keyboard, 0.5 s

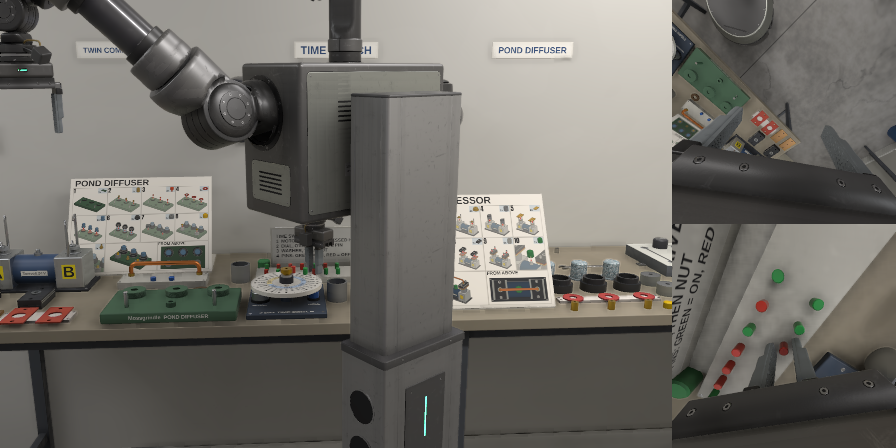R -62 552 1772, 1 100 0, 76 -1 -65, 23. L -584 107 1230, 0 100 0, -77 0 -64, 110. Base. Camera 587, 0 23 97, 100 0 0

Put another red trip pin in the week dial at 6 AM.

R> x21
